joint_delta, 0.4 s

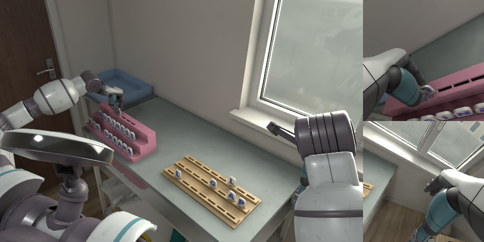R joints 110 107 -21 119 95 -108 43, 380 -579 1247, 1 0 -100, 87 -50 1, 119, tips 21 -14 152, 30 130 154, 6 130 155. L joints 124 61 -75 92 73 -64 24, 878 386 979, 9 0 -100, -98 16 -9, 0, tips 22 -45 153, 25 -69 155, 9 -56 79. Torso joints 281. Camera -183 -473 1738, 77 34 -53, 41 -91 1

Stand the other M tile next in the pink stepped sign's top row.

Rt500500500i500500500m500500500 L501499500499501499500507t500507500i499493499m500501508
